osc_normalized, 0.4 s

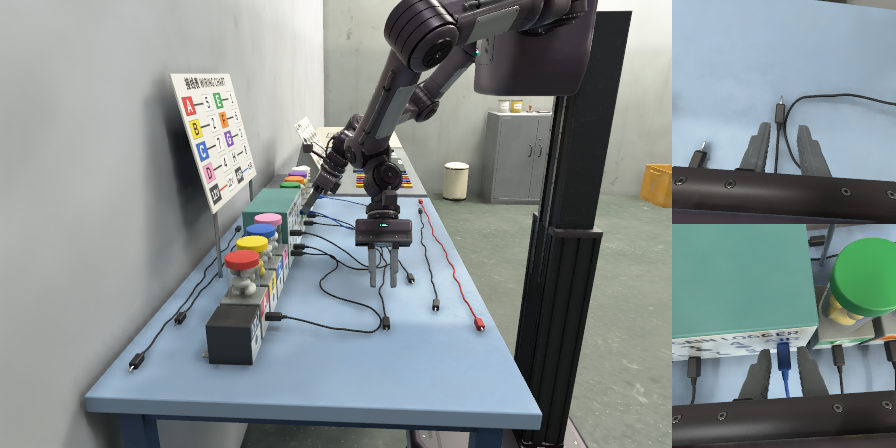R 570 -87 102, 54 0 -84, 0 -100 0, 27. L 368 337 77, -1 54 -84, 100 2 0, 28. Base. Camera 407 1150 462, 6 -95 -31, -100 -6 0

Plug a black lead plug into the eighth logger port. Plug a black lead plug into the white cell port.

[-0.043, 0.004, 0.060, 0.001, -0.012, -0.007, 0.57, 0.004, 0.001, -0.002, 0.000, 0.000, 0.000, 0.49, 0.000, 0.000, 0.000]
